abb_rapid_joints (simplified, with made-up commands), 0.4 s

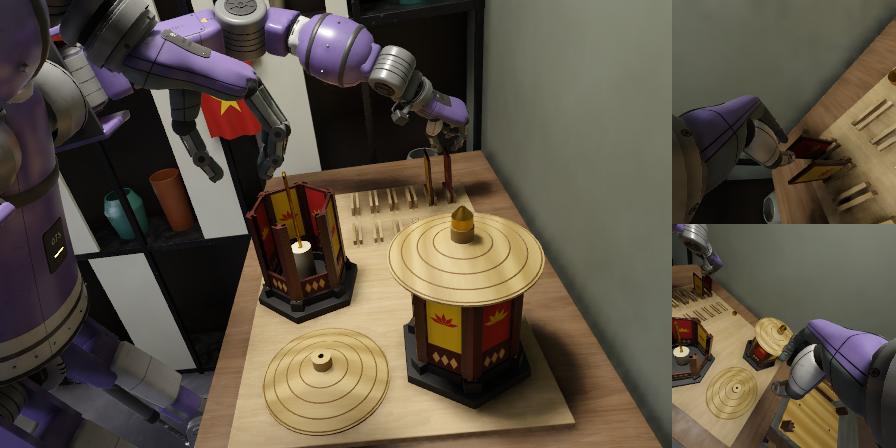R joints 144 59 -86 135 -90 86 -112, 388 -139 375, 0 0 -100, 98 18 0, 34, tips 15 22 124, 21 72 125, 4 71 125, -12 72 122. L joints 120 36 -123 64 65 -45 39, 687 343 134, 0 37 -93, -100 1 0, 7, tips 15 -31 125, 15 -63 125, 6 -43 74, -10 -40 66. Torso joints 459. Base. Camera 513 -567 564, -8 84 -54, 99 0 -15
T_ROB_R: MoveAbsJ [144.1,58.7,-85.6,134.8,-90.4,86.0,-112.2], v10, fine, tool0;
T_ROB_R: g_MoveTo 34.4;
T_ROB_R: Set_thumb [14.6,22.3,123.9];
T_ROB_R: Set_index [20.9,71.8,125.2];
T_ROB_R: Set_middle [4.1,71.5,124.9];
T_ROB_R: Set_ring [-12.4,72.3,121.7];
T_ROB_L: MoveAbsJ [120.1,36.5,-123.5,63.6,65.4,-45.0,39.4], v10, fine, tool0;
T_ROB_L: g_MoveTo 6.7;
T_ROB_L: Set_thumb [15.2,-31.2,124.7];
T_ROB_L: Set_index [15.4,-62.6,125.2];
T_ROB_L: Set_middle [6.2,-43.1,74.0];
T_ROB_L: Set_ring [-9.8,-39.9,65.6];
Set_torso [458.8];
Set_base [0.0,0.0,0.0];

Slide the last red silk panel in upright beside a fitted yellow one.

T_ROB_R: g_MoveTo 34.6;
T_ROB_R: Set_thumb [14.6,22.0,123.9];
T_ROB_R: Set_middle [4.1,71.8,124.7];
T_ROB_R: Set_ring [-12.4,72.0,121.7];
T_ROB_L: MoveAbsJ [118.2,35.9,-123.3,62.6,64.1,-44.0,40.6], v40, fine, tool0;
T_ROB_L: g_MoveTo 0.0;
T_ROB_L: Set_thumb [14.6,-38.2,124.2];
T_ROB_L: Set_index [15.6,-55.6,125.2];
T_ROB_L: Set_middle [6.1,-43.1,74.1];
T_ROB_L: Set_ring [-9.9,-39.9,64.9];
Set_base [-0.2,0.0,0.0];
